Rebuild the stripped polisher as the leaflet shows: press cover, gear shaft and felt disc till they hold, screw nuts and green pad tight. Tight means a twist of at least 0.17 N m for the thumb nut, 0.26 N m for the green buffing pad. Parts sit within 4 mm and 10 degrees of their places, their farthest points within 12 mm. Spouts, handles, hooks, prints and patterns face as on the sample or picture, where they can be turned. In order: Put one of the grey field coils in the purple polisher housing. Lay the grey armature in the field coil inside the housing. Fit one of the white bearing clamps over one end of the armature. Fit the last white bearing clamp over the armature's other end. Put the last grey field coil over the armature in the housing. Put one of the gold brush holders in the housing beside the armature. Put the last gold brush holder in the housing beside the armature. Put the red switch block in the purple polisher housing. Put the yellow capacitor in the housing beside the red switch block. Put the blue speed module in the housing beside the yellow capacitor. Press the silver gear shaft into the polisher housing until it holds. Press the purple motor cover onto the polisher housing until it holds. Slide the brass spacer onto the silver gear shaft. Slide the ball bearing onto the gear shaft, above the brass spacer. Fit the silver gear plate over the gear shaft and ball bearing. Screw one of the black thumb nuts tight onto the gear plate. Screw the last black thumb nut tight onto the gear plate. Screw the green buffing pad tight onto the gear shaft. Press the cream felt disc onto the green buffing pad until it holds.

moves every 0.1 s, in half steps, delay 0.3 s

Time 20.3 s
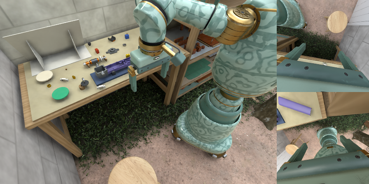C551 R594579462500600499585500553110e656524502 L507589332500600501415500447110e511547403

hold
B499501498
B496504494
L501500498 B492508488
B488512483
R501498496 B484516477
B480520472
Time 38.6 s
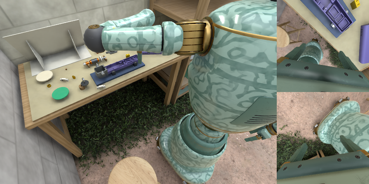C551 R683737343455589507426467441110e707616336 L505628423500600501546499589110e460567366

B536516520
B537517521
B538517521
B538516521
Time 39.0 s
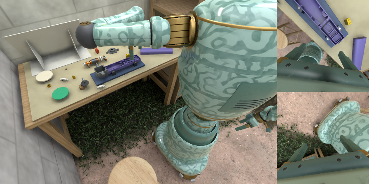C551 R675737363455589504430467437110e700616357 L492628432500600501541499591110e451567373

B537516520
B536516520
B536516520
B534516519
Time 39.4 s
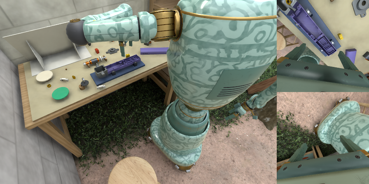C551 R665737384454589501434467433110e690616379 L478628441500600501535499594110e441567379

B533515518
B531514517
B529512516
B527511515
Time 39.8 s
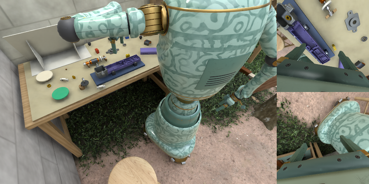C551 R654737402454589498438467429110e679616400 L464628449500600501529499596110e431567384

B524511514
B521510512
B519508510
B516506508
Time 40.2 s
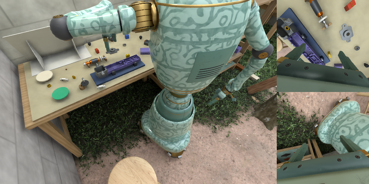C551 R644737417454589496442467426110e669616417 L453628454500600501524499597110e422567389

B512505507
B509504505
B505503503
hold
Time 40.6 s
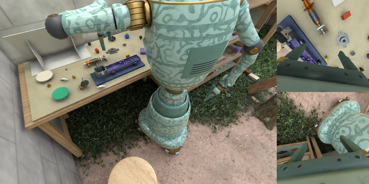C551 R638737426455589495444467424110e663616427 L445628457500600500521500598110e416567391

hold
hold
hold
hold
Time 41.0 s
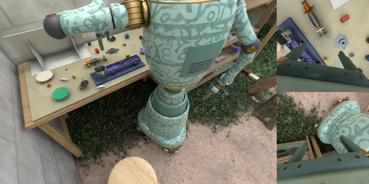C551 R636737428455589495444467424110e660616430 L443628458500600501521499598110e414567391

L494492501500504500500
L488482503500510500464
L478470506500516500500
L467458507500522500500
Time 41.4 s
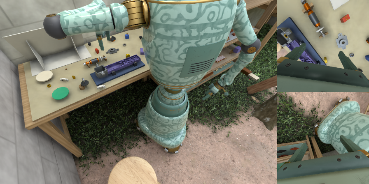C551 R636737428455589495444467424110e660616430 L444628458500600501521499598110e414567391

L453442512500532500500
L445430513498538499500
L441424515500542497500
L439422517501542498500
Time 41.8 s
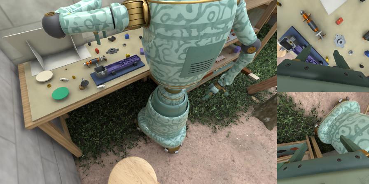C551 R636737428455589495444467424110e660616430 L439622459500600501532499595074e415565390

L437426517500542500500
L433432519500542500500
L430440519500538500500
L427448520499536502500
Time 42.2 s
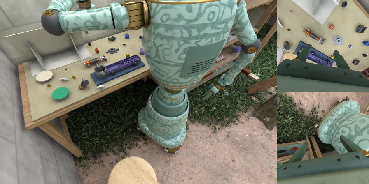C551 R636737428455589495444467424110e660616430 L424603463501600501563499578074e414563391

L423456522500536503500
L419464524502534501500e498482539
L420468522500530500500e500474543
L423470522500528503500e502474544
